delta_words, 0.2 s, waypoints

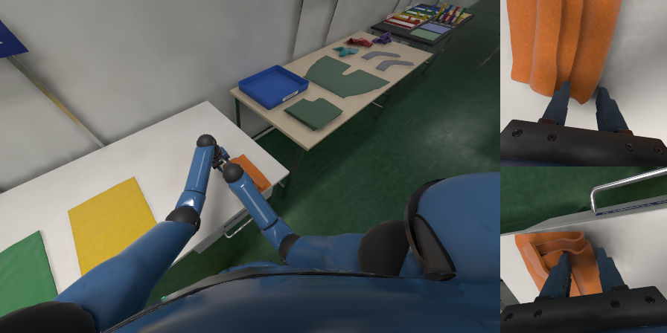R -18 744 380, 19 96 19, -76 26 -59, 40. L -130 743 518, 20 97 16, -76 26 -60, 40. Base. Head -12 55. Camera 1596, 0 82 57, 100 0 0

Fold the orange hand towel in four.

R right 1 down 9 away 1 tipnear 1 tipright 1 L down 10 B500500500
